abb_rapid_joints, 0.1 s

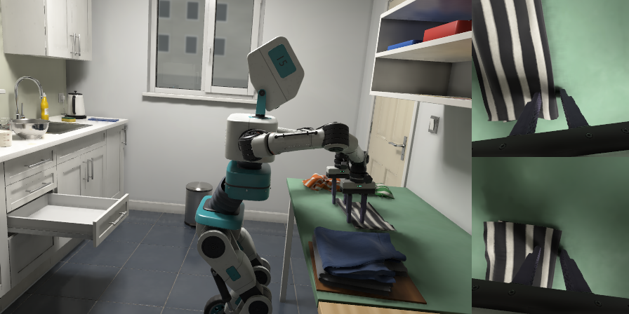R joints 108 27 -120 95 -79 66 -30, 494 -132 820, 7 0 -100, -100 -5 -7, 43. L joints 83 29 -87 97 80 -89 -20, 478 105 819, 7 0 -100, -100 -5 -7, 42. Torso joints 286. Base. Camera 61 -1625 1353, -5 98 -20, 100 7 7
T_ROB_R: MoveAbsJ [107.6,27.2,-119.8,95.4,-79.3,65.9,-30.1], vmax, fine, tool0;
T_ROB_R: g_MoveTo 42.7;
T_ROB_L: MoveAbsJ [82.8,29.4,-86.6,97.5,80.0,-89.1,-19.5], vmax, fine, tool0;
T_ROB_L: g_MoveTo 42.0;
Set_torso [285.6];
Set_base [0.0,0.0,0.0];

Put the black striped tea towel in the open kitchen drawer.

T_ROB_R: MoveAbsJ [106.9,27.0,-120.1,95.1,-79.8,65.3,-30.1], vmax, fine, tool0;
T_ROB_L: MoveAbsJ [82.1,29.3,-86.9,97.2,79.4,-88.5,-19.6], vmax, fine, tool0;
T_ROB_L: g_MoveTo 46.2;
Set_base [-0.2,0.0,0.0];
